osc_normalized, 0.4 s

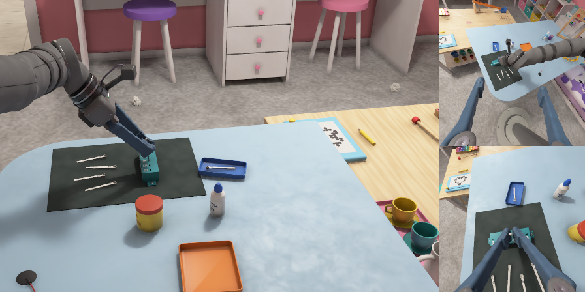R 671 -121 59, 61 -11 -79, -17 -98 0, 3. L 428 47 360, 42 -54 -73, -70 -70 11, 124. Camera 440 -1063 656, 33 79 -52, 93 -37 2

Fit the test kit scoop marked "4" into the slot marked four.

[0.001, 0.000, -0.041, 0.000, 0.000, 0.000, 1.00, 0.000, 0.000, 0.000, 0.000, 0.000, 0.000, -1.00]
